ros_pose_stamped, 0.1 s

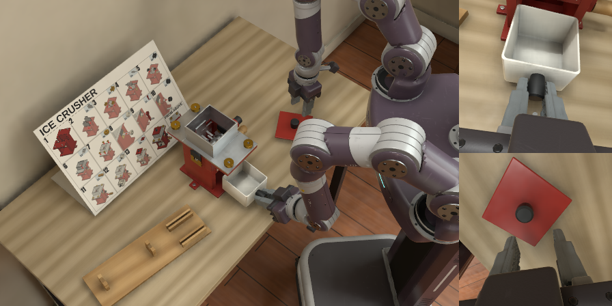R 262 -320 83, 0 0 -100, 48 -88 -1, 44. L 403 -38 45, 56 -59 -58, -72 -69 1, 21. Base. Camera 546 708 1364, -4 -56 -83, -100 7 0
right_pose: {position: {x: 0.2621, y: -0.3201, z: 0.0826}, orientation: {x: -0.968, y: -0.250, z: 0.001, w: 0.003}}
right_gripper: {position: 0.0441}
left_pose: {position: {x: 0.4028, y: -0.0378, z: 0.0452}, orientation: {x: 0.818, y: -0.349, z: 0.420, w: 0.184}}
left_gripper: {position: 0.0208}
base: {forward: 0.0000, left: 0.0000, turn_left: 0.000}

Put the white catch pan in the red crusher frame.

right_pose: {position: {x: 0.2622, y: -0.3200, z: 0.0826}, orientation: {x: -0.968, y: -0.250, z: 0.001, w: 0.002}}
left_pose: {position: {x: 0.4184, y: -0.0564, z: 0.0454}, orientation: {x: 0.824, y: -0.333, z: 0.422, w: 0.176}}
left_gripper: {position: 0.0109}
base: {forward: -0.0001, left: -0.0001, turn_left: 0.000}
